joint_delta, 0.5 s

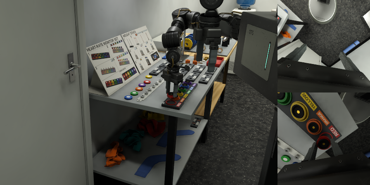R joints 92 62 -112 131 -74 -13 128, 359 -373 69, 0 -1 -100, -50 87 -1, 44. L joints 155 13 -125 125 -39 43 -158, 372 111 384, 0 0 -100, 0 100 0, 110. Torso joints 745. Base. Camera 696 990 656, -11 -92 -39, -99 11 2

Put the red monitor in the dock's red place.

R477482490486523478499490 B500500500
